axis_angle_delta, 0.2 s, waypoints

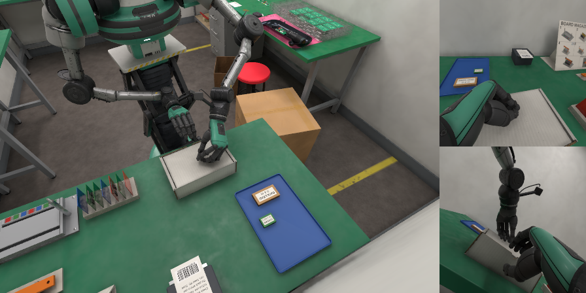R 366 -39 73, 76 -11 -64, 64 -7 77, 35, tips 15 22 125, 21 72 126, 4 72 126, -13 73 122, -27 74 109. L 494 -76 97, -12 -66 -74, -99 12 5, 0, tips 13 -41 124, 22 -49 125, 4 -51 125, -12 -57 120, -26 -53 109. Base. Camera 903 -268 692, -53 35 -77, 58 81 -3

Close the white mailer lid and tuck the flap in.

right position: -1.1 -3.8 1.8; rotation: 0.18 0.98 0.00 1.1; gripper: 2.8; thumb: 0.1 0.7 -0.2; index: 0.0 -0.4 -0.1; middle: 0.0 -0.2 -0.1; ring: 0.0 -0.6 0.0; little: 0.0 -0.5 0.0
left position: 0.9 1.8 2.4; rotation: 0.00 0.01 1.00 1.5; thumb: 0.1 -0.4 -0.1; index: 0.0 -0.2 0.0; middle: 0.0 0.1 -0.1; ring: 0.0 -0.2 0.1; little: -0.2 0.0 0.0
base: 0.0 0.0 0.0
